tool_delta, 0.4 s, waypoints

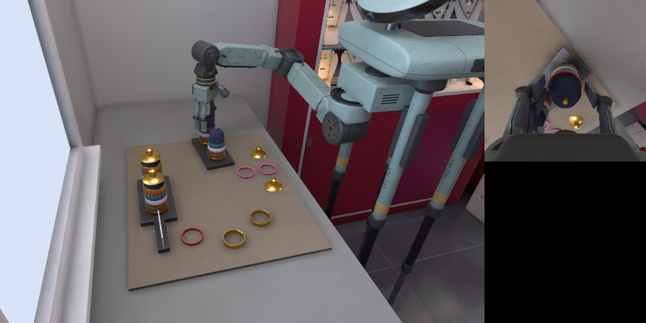R -104 581 1093, 0 100 0, 43 0 90, 69. Base. Camera 691, 2 56 83, 100 -4 0

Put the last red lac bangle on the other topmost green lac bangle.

R498494458500500498500
